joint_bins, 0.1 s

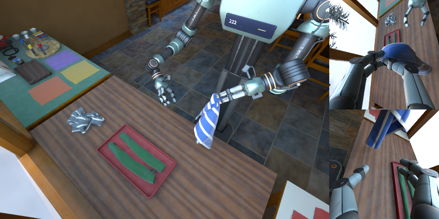R joints -2 22 89 82 -72 -28, 472 -183 1020, 29 82 -50, 87 -1 50, 69, tips 0 -44 145, 12 43 146, -12 42 147. L joints 11 0 127 43 -95 4, 512 79 1257, 49 -67 -55, -74 1 -67, 0, tips 0 4 142, 12 -7 145, -12 -4 144. Torso joints 931. Base. Camera 979 168 1724, -49 -38 -78, -61 79 0

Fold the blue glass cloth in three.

128 128 128 128 128 128 141 128 128 128 128 128 128 128 128 128 128 127 128 127 128 128 0 128 128 128 128 128 128 128 128 128 128 128 128 128
